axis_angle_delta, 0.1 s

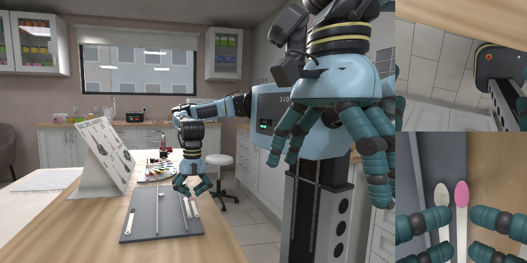R 376 -93 31, 0 0 -100, -97 25 0, 13, tips 19 -14 109, 19 14 109, -19 14 109, -19 -14 110. L 392 350 256, 0 0 -100, 0 -100 0, 112, tips 19 66 131, 19 -66 131, -19 -66 131, -19 66 131. Base. Camera 640 509 336, -42 -90 -13, -91 42 1

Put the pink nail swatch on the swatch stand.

right position: 0.1 0.5 -0.2; rotation: -0.71 -0.71 0.00 0.2; gripper: 1.2; thumb: 0.0 0.0 0.0; index: 0.0 0.0 -0.1; middle: 0.0 0.0 0.0; ring: 0.0 0.0 0.0
left position: 0.0 0.0 0.0
base: 0.0 0.0 0.0
